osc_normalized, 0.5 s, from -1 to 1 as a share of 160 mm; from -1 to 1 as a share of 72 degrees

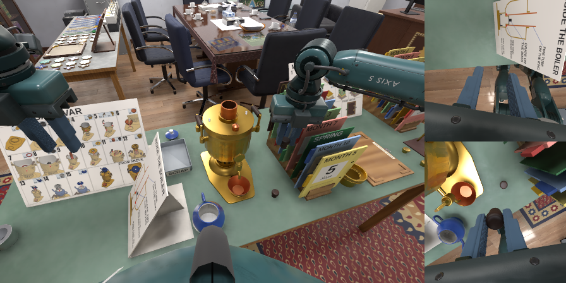R 473 -193 259, 0 0 -100, -9 -100 0, 22. L 340 258 378, 1 0 -100, 0 -100 0, 33. Base. Head 0 45. Camera 111 0 611, 71 0 -70, 0 -100 0

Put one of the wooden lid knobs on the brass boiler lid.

[0.574, 0.279, 0.185, 0.003, -0.004, 0.000, 1.00, 0.000, 0.000, 0.000, 0.000, 0.000, 0.000, 0.39, 0.000, 0.000, 0.000, 0.000, 0.000]
